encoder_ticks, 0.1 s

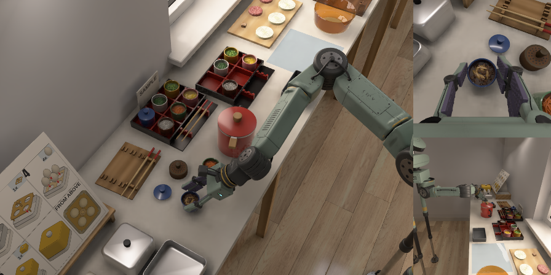R joints 27 98 -100 117 -130 59 74, 746 312 54, 59 36 -72, 53 -85 0, 53. Torso joints 601. Base. Camera 335 884 1247, 32 -52 -79, -84 -54 1
2351,3168,915,3376,574,2716,2890,53,601,0,0,2048

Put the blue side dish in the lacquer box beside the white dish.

2355,3175,924,3377,587,2717,2883,46,601,0,0,2048
